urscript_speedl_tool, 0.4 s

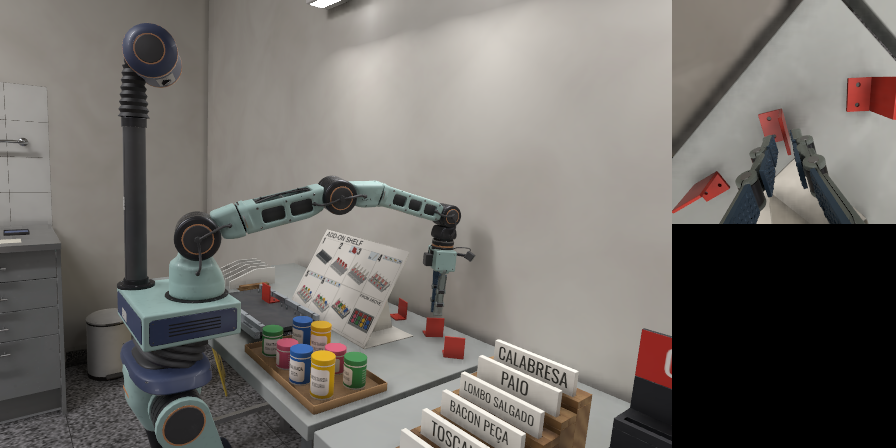R 325 428 1315, -1 100 0, 6 0 -100, 20. Base. Camera 1382, 1 14 99, 100 -5 0

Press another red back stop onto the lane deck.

speedl(in_tool([0.000, 0.002, 0.099, 0.00, 0.00, 0.03]), a=5)
rq_move(218)
set_base([0.000, 0.000, 0.000])
